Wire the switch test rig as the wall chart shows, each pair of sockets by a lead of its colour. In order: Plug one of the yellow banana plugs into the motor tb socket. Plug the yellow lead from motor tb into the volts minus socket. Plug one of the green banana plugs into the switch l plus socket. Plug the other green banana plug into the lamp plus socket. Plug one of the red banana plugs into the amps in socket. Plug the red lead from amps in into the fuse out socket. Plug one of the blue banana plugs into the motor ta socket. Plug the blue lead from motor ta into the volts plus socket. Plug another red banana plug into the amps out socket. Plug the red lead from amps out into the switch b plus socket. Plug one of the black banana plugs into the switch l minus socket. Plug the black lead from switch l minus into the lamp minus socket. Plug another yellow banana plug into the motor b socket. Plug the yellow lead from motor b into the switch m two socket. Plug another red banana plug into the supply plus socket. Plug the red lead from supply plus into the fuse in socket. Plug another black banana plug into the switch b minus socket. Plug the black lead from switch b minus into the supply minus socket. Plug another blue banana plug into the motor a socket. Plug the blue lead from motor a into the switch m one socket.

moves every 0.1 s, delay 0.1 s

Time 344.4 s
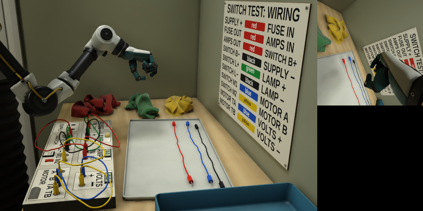C519 R491579545541587474580478555010t518529606i517565608m507544574r490540566l478539559e402588503

hold
hold
hold
R502504501502502501500
R506510503504505503500
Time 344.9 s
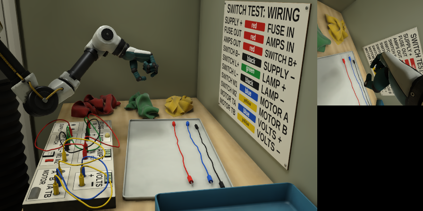C519 R491579545541587474581478555010t518529606i517565608m507544574r490540566l478539559e402588503

R511519505507509505500
R515524506509512506500
R517528506510513507500
R516528506511513507500
R516529506511513507500
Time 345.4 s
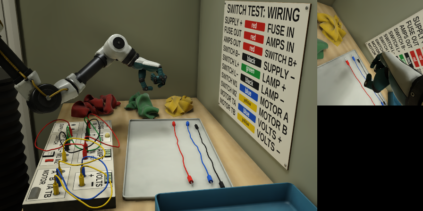C519 R498592547528594480591481537010t518529606i517565608m507544574r490540566l478539559e404587507

R516529506511514507500
R517528506510514507500
R517528506510514506500
R517528506511513506500
R516528505511513507500
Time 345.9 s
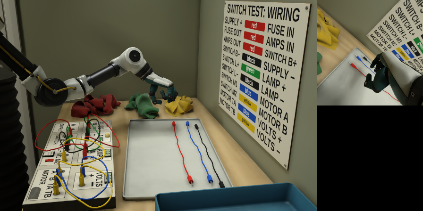C519 R506607551512599493599489511010t518529606i517565608m507544574r490540566l478539559e408583513

R515527505510513507500
R514525505509512506500
R510518504507509504500
R506510502504506502500
R502504501502503501500
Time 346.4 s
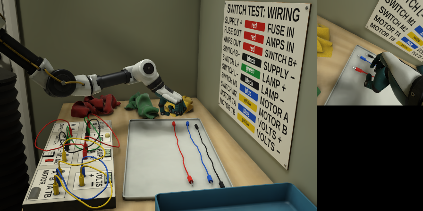C519 R513620554501600507600500491010t518529606i517565608m507544574r490540566l478539559e414576520

hold
hold
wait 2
R500505502500495499500
R501512504500491499500
R501517504500490500500
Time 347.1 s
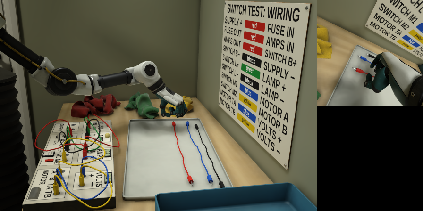C519 R514622555501600509600500492010t518529606i517565608m507544574r490540566l478539559e414575521

R501517504500492500500
R500515502500495500500
R499511501
R498506500
R498504500
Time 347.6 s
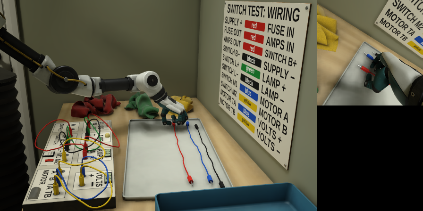C519 R515631556500600508600500503010t518529606i517565608m507544574r490540566l478539559e415574522

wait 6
R499497500
hold
hold
hold
Rt500504500i501495500
hold
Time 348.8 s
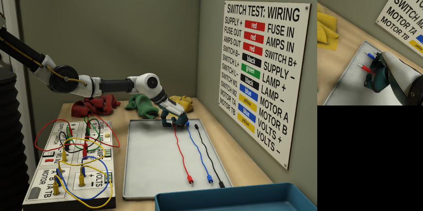C519 R515632556500600508600500503010t518529606i517565608m507544574r490540566l478539559e416574523

Rt500504500i501495500
Ri500495500
Rt500502500i500495500
Rt500502500i500495500
Rt500503500i501495500
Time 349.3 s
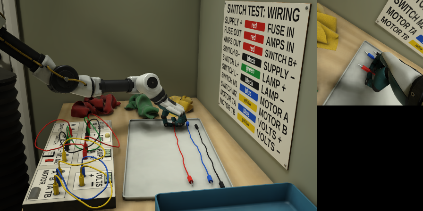C519 R515632556500600508600500503001t518534606i518557608m507544574r490540566l478539559e416574523

R498498500t500499500i500499500
Rt500502498i500498498m500500499r500500499l500500499
Rt501503497i501497497m500500497r500500497l501500497
Rt501505498i501495498
R498495500m500500497r500500497l501501497
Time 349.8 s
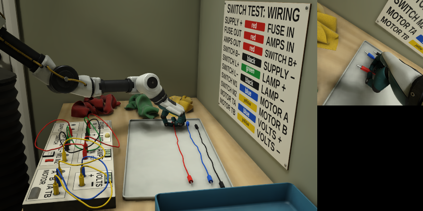C519 R515632556500600508600500503000t518536605i519554607m507544573r490540565l479539558e415574522

R498493500m500500497r500500497l501501498
R499490500t500505498i501496498m500500497r500500497l500500498
R499488500i501495498m500500497r500500497l500500498
R499482500m500500497r500500497l500500498
R498479500m500500497l500501498
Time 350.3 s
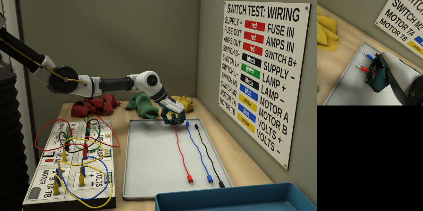C519 R515629556500600508600500503000t518537606i520553608m507544568r490540560l479540554e415574522

R499478500m500500497r500501498l500501498
R499483499
R499489499t500506498m500501498r500501498l500501499
hold
hold
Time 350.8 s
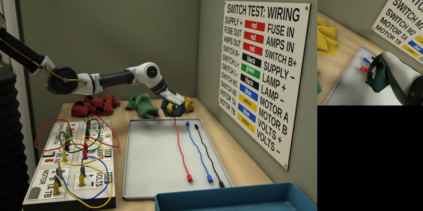C519 R515621556500600508600500503000t517537606i520552608m507545564r490541557l478541552e416574520

Rt501506497i501494497r499502499
hold
R497492502499499499500
R494482505498497498500t501507497i500493496
R491469510495495497500
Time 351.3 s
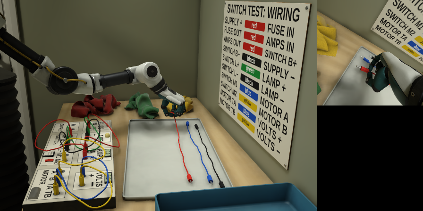C519 R515621556500600508600500504000t517537606i520552608m507545563r490543556l478542551e415575520

R487456515492493496500t501508496
R485448518491491495500i501492496
R484446519491490494500t502509495i502492495
R485446518490491495500t502510495i502491494
R485445518490491495500t502512494i503490493
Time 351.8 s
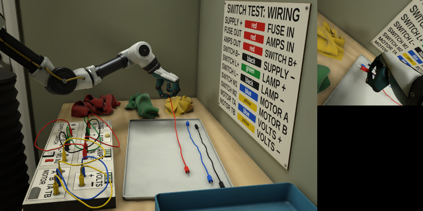C519 R509600563508600496598493517000t517537607i519552608m507545563r490543556l478542551e413575524

R485444518490491495500t502513493i503489492
R484445518491491495500
R484445518491491495500
R484445518490490495500
R484445518490490494500
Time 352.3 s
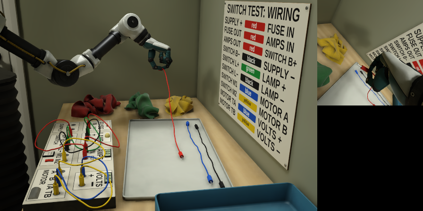C519 R503574571518597482594488533000t517538606i519552608m507545563r490543556l478542551e412570537

R484446518490491495500
R484445518490491495500
R484445518490491495500
R483451513491491495500
R482460505492492495500
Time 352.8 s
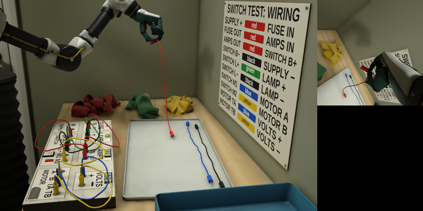C519 R496547580531590470586487550000t517538606i519552608m507545563r490543556l478542551e411558551

R480473491493493495500
R479487478494494496500
R477499467494495497500
R476507460494495498500
R475509457495495498500
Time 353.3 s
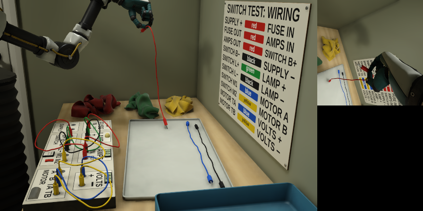C519 R487536573542583464578487562000t517538606i519552608m507545563r490543556l478542551e408559553

R475511456495496498500
R475511456495496497500
R475511456495496497500
R477512457495496498500
R482515460495496498500
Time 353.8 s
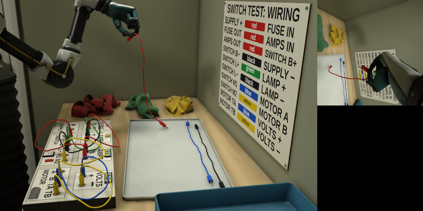C519 R476541551549578461572489569000t517538606i519552608m507545563r490543556l478542551e406575538

R489520464496497498500
R496525469496498499500
R504530474497498499500
R511536479497498499500
R517540483498498499500
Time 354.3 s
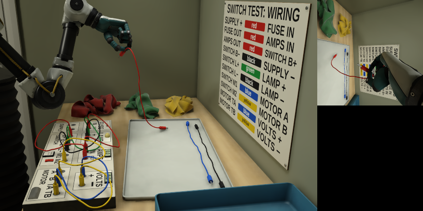C519 R472553534554573458568492573000t517538606i519552608m507545563r490543556l478542551e406585507

R521543486498499499500
R523543487498499499500
R523542488498499499500
R519535490
R513525493499499499500
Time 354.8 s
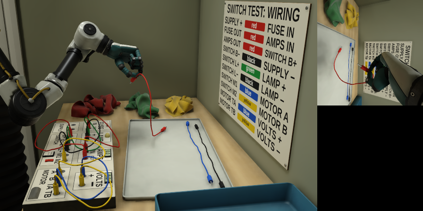C519 R483574526556571456566494575000t517538606i519552608m507545563r490543556l478542551e402583476

R507514497
hold
R500500501
hold
hold
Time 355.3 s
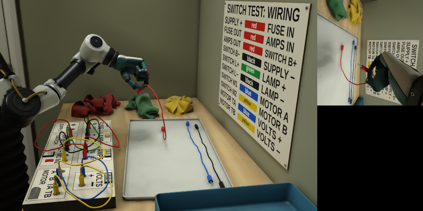C519 R487582524557570456566494575000t517538606i519552608m507545563r490543556l478542551e400582471

hold
hold
R500498501
hold
hold
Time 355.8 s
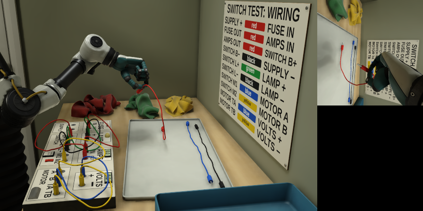C519 R487582524557570456565494575000t517538606i519552608m507545563r490543556l478542551e400582471

hold
hold
hold
B495504503
B487511508
R496497501500500499500 B478518513
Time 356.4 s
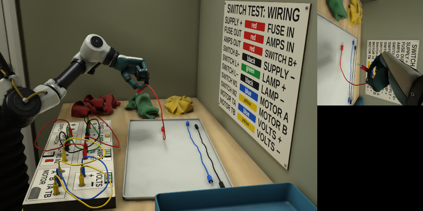C519 R487582524557570456565495576000t517538606i519552608m507545563r490543556l478542551e399582471

B471525517
B463531522
B458535525
B455537526
B454537527
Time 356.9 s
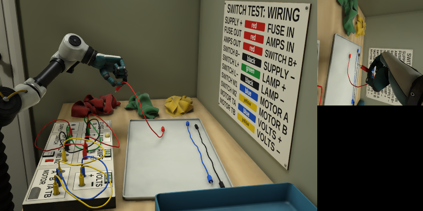C519 R464582534560569460560494580000t517538606i519552608m507545563r490543556l478542551e381583475

B455536527
B459534525
B463531522
B470525517
B478519513
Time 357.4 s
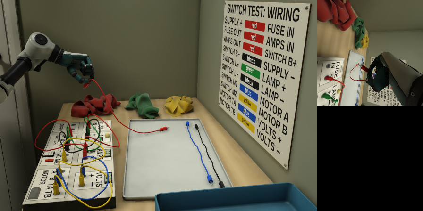C519 R434582544564569466552494585000t517538606i519552608m507545563r490543556l478542551e357582478

B487511508
hold
hold
hold
hold
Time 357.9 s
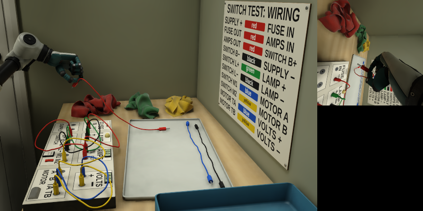C519 R426582546564570468550494587000t517538606i519552608m507545563r490543556l478542551e350582478

hold
hold
hold
hold
hold
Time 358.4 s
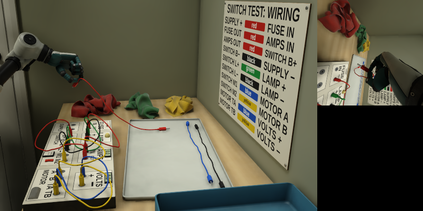C519 R425582546564569468550494587000t517538606i519552608m507545563r490543556l478542551e350582478

hold
R503504495498499498500
R508511488496498497500
R515522480494497495500
R518529476493497494500
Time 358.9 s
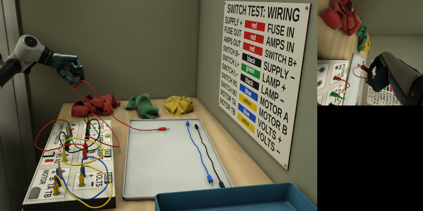C519 R427584544566567467548495587000t517538606i519552608m507545563r490543556l478542551e350581474

R513534479493497495500
R505535487495498496500
R497534495
R492532500
R492524502
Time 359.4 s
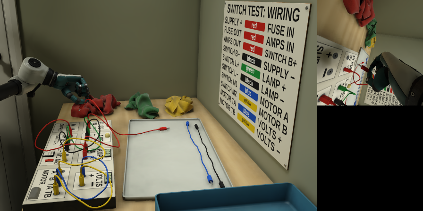C519 R433601536572559464545500589000t517538606i519552608m507545563r490543556l478542551e345580466

R494516502
R497507501
hold
hold
hold
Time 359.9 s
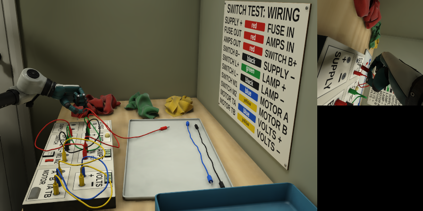C519 R431609536572559464545500589000t517538606i519552608m507545563r490543556l478542551e340585468

R494502502499500499500
R489507503499500498500
R488509503
R491508503499500499500
R496506502
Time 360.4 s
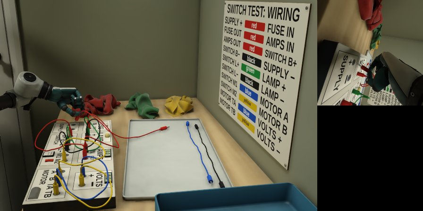C519 R427612537573558463545500589000t517538606i519552608m507545563r490543556l478542551e336587469

R498505501
R500503500
R499503500
R498501501
R497499502
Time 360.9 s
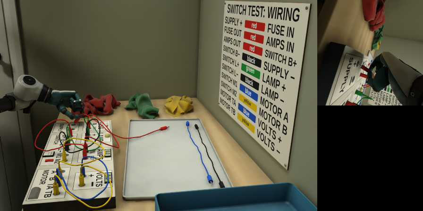C519 R427615537573557463545500589000t517538606i519552608m507545563r490543556l478542551e334589470

R495497503500500499500
R494496503
R493496503499500499500
R493496503499500498500
R492496504
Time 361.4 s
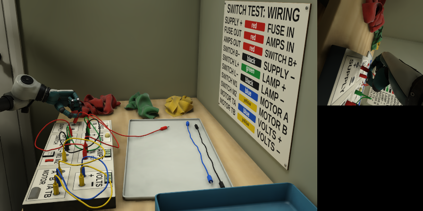C519 R425613538574556462545500589000t517538607i519552608m507545563r490543556l478542551e332590471

R492497504500500499500
R492498504499500499500
R492498504499500499500
R492498504499500499500
R492499503
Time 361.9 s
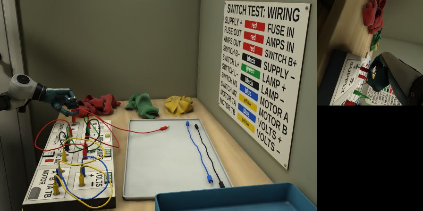C519 R421612539575554462545500589000t517538607i519553609m507545563r490543556l478542551e328592473

R495500502500500499500
R497500501
hold
hold
hold
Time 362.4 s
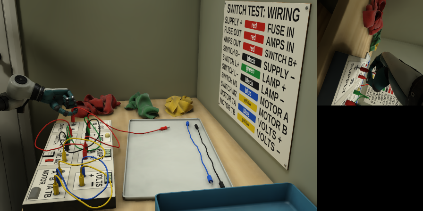C519 R420612540576552462545500589000t517538607i519553609m507545563r490543556l478542551e326593474

hold
R499503500t503515490i504485489
R499506500t503516490i504484489
R498508499
R498509499i504484488
R499508498
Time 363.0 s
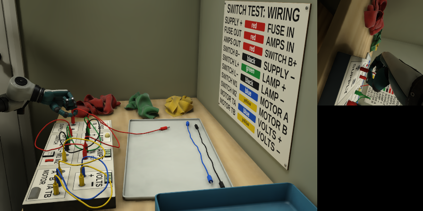C519 R420614540576552462545500589000t517538607i519553609m507545563r490543556l478542551e326593474

R499510498
R499511498
R499511498
hold
R499507499
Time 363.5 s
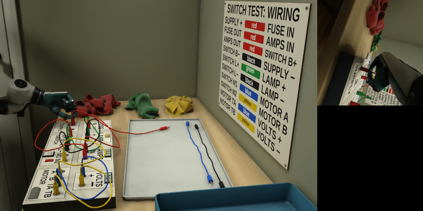C519 R420616540577552462545499590000t517538606i519553609m507545563r490543556l478542551e325593474

hold
hold
R500502499t502514492i503486490r500500501
R501498500499500500500t502505496i501496494m500500503r500498503l501499503
R500497500t501495500i499507498m500497507r500498505l501497505
R498496501t501490502i499511499m499499506r500498508l500499504
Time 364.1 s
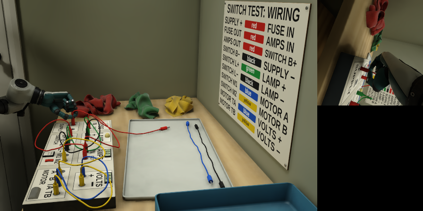C519 R420615540576552462545500589000t517538606i519554609m507545564r490542557l478541552e325593474

R491491504t500489503i499512501m499499507l500499502
R484487508t500494501i499506501r500500504l500500502
R480479511t500499499
R480471511m500501502r500500501l500500502
R484461508501501500500
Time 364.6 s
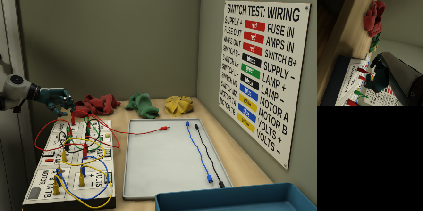C519 R415611542577552462544500590011t518528607i517566608m506543573r490540565l478539557e322595476

R489456505502502500500l501500502
R497460501504505500500
R503469497506509501500
R508479493508512501500
R511485491510515501500
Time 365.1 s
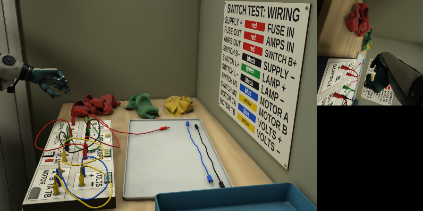C519 R411593543574554460550495586011t518529606i517566608m506544574r490540566l479539559e324596481

R513489490511516501500
R513489490512516501500
R513489489512516501500
R513488490511516501500
R513489490511516501500
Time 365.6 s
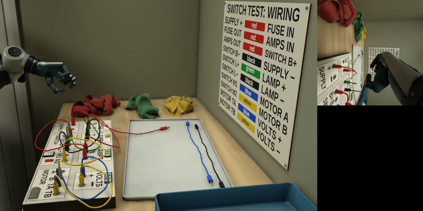C519 R417588538561564454571481568011t518529606i517566608m506544574r490540566l479539559e334593482

R513489490511516501500
R512489489511516501500
R512489489511516501500
R512488490511516500500
R512488490511516501500
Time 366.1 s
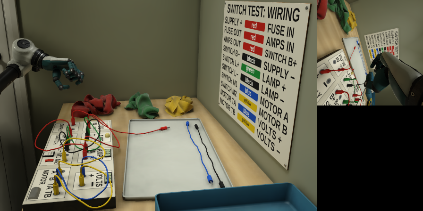C519 R424583532546575453587472541011t518529606i517566608m506544574r490540566l479539559e344588484

R512489490511515501500
R511490491510514501500
R508492493507511501500
R505494496505507500500
R502496498502504500500
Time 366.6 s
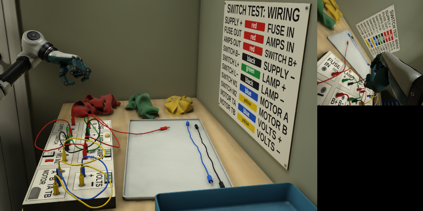C519 R429579527533584457594469513011t518529606i517566608m506544574r490540566l479539559e352583485

hold
R499498500500500500500
hold
hold
B501497502
